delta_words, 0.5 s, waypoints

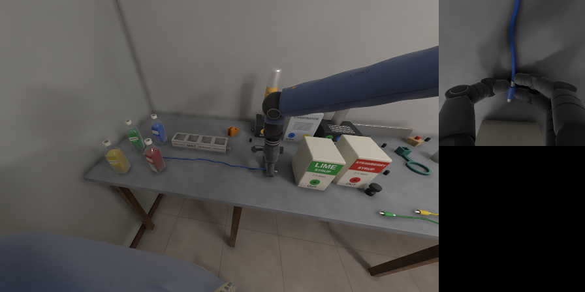R 242 566 476, 12 99 -2, 19 -1 98, 6, tips 0 -15 157, 15 12 158, -15 14 160. Base. Head 35 40. Camera 568, 0 65 76, 100 0 0

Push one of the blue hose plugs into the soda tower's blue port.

R right 3 up 28 tipaway 0 close 6t500507497i500495499m500491496 B500500500
